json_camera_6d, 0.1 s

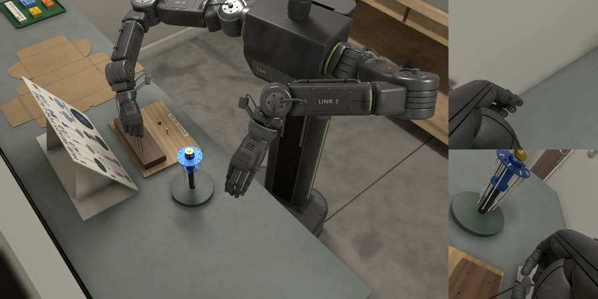R -270 -51 1384, 0 65 76, 32 72 -62, 5, tips 15 27 90, 15 52 92, 5 36 62, -8 34 55, -18 33 50. L 41 61 1012, 0 65 76, 60 -61 52, 81, tips 13 10 103, 18 -89 104, 3 -90 105, -11 -90 102, -24 -88 86. Base. Camera 1155, 0 -65 -76
{"right": {"position": [-0.270, -0.051, 1.384], "rotation": [0.946, -0.245, 0.212, 0.324, 0.716, -0.618], "gripper": 0.005, "thumb": [0.015, 0.027, 0.090], "index": [0.015, 0.052, 0.092], "middle": [0.005, 0.036, 0.062], "ring": [-0.008, 0.034, 0.055], "little": [-0.018, 0.033, 0.050]}, "left": {"position": [0.041, 0.061, 1.012], "rotation": [-0.798, -0.459, 0.390, 0.602, -0.606, 0.520], "gripper": 0.081, "thumb": [0.013, 0.010, 0.103], "index": [0.018, -0.089, 0.104], "middle": [0.003, -0.090, 0.105], "ring": [-0.011, -0.090, 0.102], "little": [-0.024, -0.088, 0.086]}, "base": [0.000, 0.000, 0.000]}

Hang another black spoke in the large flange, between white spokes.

{"right": {"position": [-0.270, -0.051, 1.384], "rotation": [0.946, -0.245, 0.212, 0.324, 0.717, -0.617], "gripper": 0.000, "thumb": [0.015, 0.031, 0.090], "index": [0.016, 0.046, 0.091], "middle": [0.005, 0.037, 0.063], "ring": [-0.008, 0.034, 0.055], "little": [-0.018, 0.033, 0.049]}, "left": {"position": [0.041, 0.061, 1.012], "rotation": [-0.798, -0.459, 0.390, 0.602, -0.606, 0.519], "gripper": 0.081, "thumb": [0.013, 0.010, 0.103], "index": [0.018, -0.089, 0.104], "middle": [0.003, -0.090, 0.105], "ring": [-0.011, -0.090, 0.102], "little": [-0.024, -0.088, 0.086]}, "base": [0.000, 0.000, 0.000]}
